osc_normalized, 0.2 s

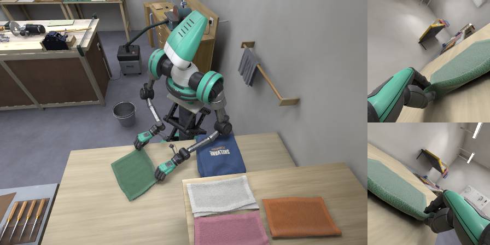R 470 -47 29, 54 -16 -83, 80 -21 56, 0, tips 10 37 124, 22 49 125, 5 53 127, -12 55 120, -27 48 108. L 535 198 35, 55 -14 -82, -79 21 -57, 0, tips 22 -41 123, 20 -57 127, 4 -50 125, -12 -47 120, -27 -48 109. Base. Camera 814 598 1126, -51 -39 -77, -62 78 2

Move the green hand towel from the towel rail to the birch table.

[-0.019, 0.009, 0.012, 0.005, 0.028, 0.001, 1.00, -0.017, -0.135, 0.059, 0.009, 0.114, 0.034, -0.004, 0.080, 0.024, 0.000, 0.021, 0.006, -0.003, 0.058, 0.004, -0.019, 0.007, 0.008, 0.004, 0.033, -0.014, 0.99, -0.017, 0.145, 0.063, 0.007, -0.102, 0.031, -0.005, -0.071, 0.020, -0.006, -0.061, 0.009, -0.006, -0.067, 0.003, 0.000, 0.000, 0.000]
